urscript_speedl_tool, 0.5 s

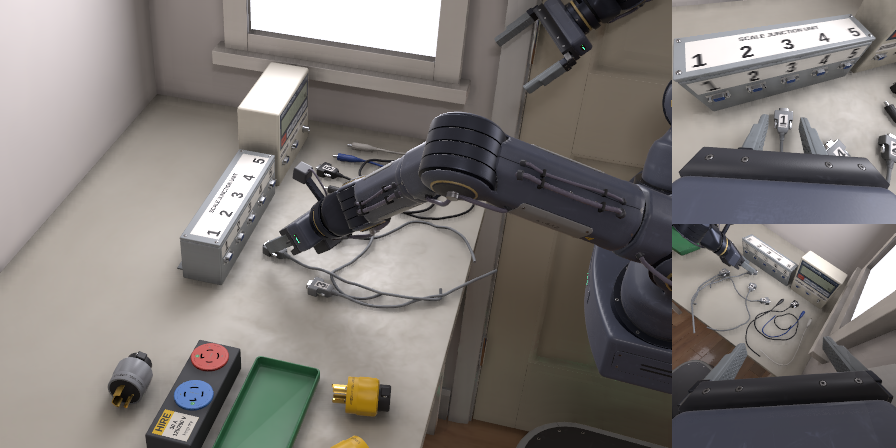R 344 800 1551, -76 65 -7, -34 -30 89, 110. L -59 1017 1305, -57 68 46, 63 0 78, 44. Camera 1058, 2 60 80, 100 -3 0

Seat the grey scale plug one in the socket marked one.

speedl(in_tool([0.000, 0.001, 0.001, 0.00, 0.00, 0.00]), a=5) # right
rq_move(0) # right
speedl(in_tool([-0.004, 0.001, 0.049, 0.00, 0.00, 0.00]), a=5) # left
rq_move(153) # left
